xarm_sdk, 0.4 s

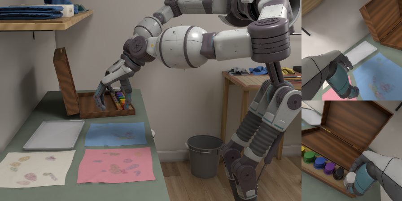R 709 -319 57, -6 5 -100, 99 14 -5, 38, tips 22 27 153, 30 86 154, 6 86 155. L 718 333 155, 0 0 -100, -99 12 0, 66, tips 21 -15 153, 30 -101 154, 5 -101 154. Base. Camera 712 1601 553, -10 -95 -29, -99 11 0
right.set_servo_cartesian([709.0, -318.7, 57.3, -176.9, -3.4, 97.7])
right.set_gripper_position(274)
right.move_thumb(22.0, 27.2, 153.0)
right.move_index(30.2, 85.6, 154.4)
right.move_middle(5.7, 86.3, 154.7)
left.set_servo_cartesian([717.7, 333.1, 155.5, 180.0, 0.0, -96.8])
left.set_gripper_position(473)
left.move_thumb(21.3, -14.6, 153.1)
left.move_index(30.3, -101.4, 154.3)
left.move_middle(5.3, -101.0, 154.0)
base.move(0.0, 0.0, 0.0)

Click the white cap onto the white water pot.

right.set_servo_cartesian([708.3, -319.5, 50.3, -176.7, -3.4, 97.7])
right.set_gripper_position(167)
right.move_thumb(23.8, 53.5, 146.1)
right.move_index(29.5, 70.4, 150.7)
right.move_middle(6.3, 77.1, 152.3)
left.set_servo_cartesian([718.1, 332.9, 155.2, 179.9, 0.0, -96.8])
left.set_gripper_position(471)
left.move_thumb(21.2, -14.5, 153.1)
left.move_middle(5.3, -101.0, 153.9)
